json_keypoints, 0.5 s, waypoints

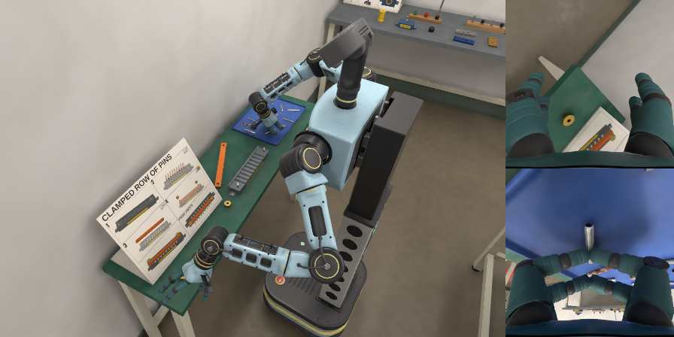R 434 -292 12, -20 -41 -89, 90 -43 0, 0, tips 19 -7 109, 19 8 108, -19 6 108, -19 -6 108. L 241 600 83, 23 50 -84, 50 68 54, 112, tips 19 66 131, 19 -66 131, -19 -66 131, -19 66 131. Base. Camera -191 911 1134, 37 -59 -72, -85 -53 1
{"right": {"points": [458.1, -242.9, 118.8, 425.3, -287.6, 11.9, 443.3, -296.3, 11.9], "thumb": [18.6, -7.0, 108.5], "index": [18.6, 7.9, 108.1], "middle": [-18.6, 6.3, 107.9], "ring": [-18.6, -6.4, 107.9]}, "left": {"points": [213.2, 540.6, 183.7, 273.5, 644.8, 118.7, 207.8, 555.4, 47.8], "thumb": [18.5, 66.1, 131.1], "index": [18.6, -66.0, 131.1], "middle": [-18.6, -66.0, 131.1], "ring": [-18.6, 66.1, 131.0]}, "base": [0.0, 0.0, 0.000]}

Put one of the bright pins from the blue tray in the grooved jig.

{"right": {"points": [439.7, -190.8, 151.4, 420.2, -242.7, 44.4, 439.9, -246.2, 44.4], "thumb": [18.6, -4.0, 106.5], "index": [18.6, 2.9, 105.5], "middle": [-18.6, 2.3, 105.9], "ring": [-18.6, -2.4, 105.9]}, "left": {"points": [213.0, 540.5, 183.9, 273.4, 644.6, 118.8, 207.7, 555.2, 47.9], "index": [18.6, -66.2, 131.0], "middle": [-18.6, -66.2, 131.0], "ring": [-18.6, 66.2, 131.0]}, "base": [0.0, -0.1, 0.000]}
